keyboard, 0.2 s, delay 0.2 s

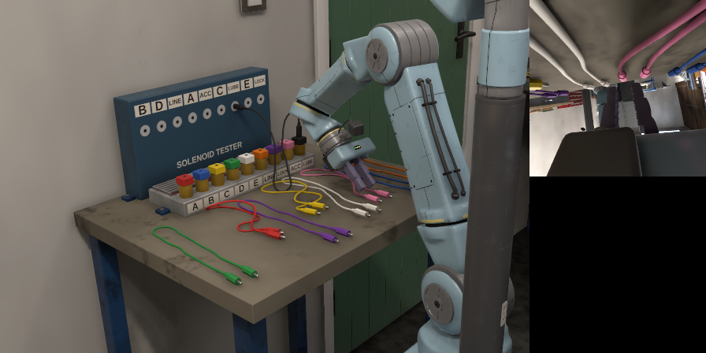R 173 469 1204, 46 70 -54, 76 1 65, 18. Camera 504, -2 34 94, 100 5 0

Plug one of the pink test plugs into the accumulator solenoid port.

> d2 f6 s1
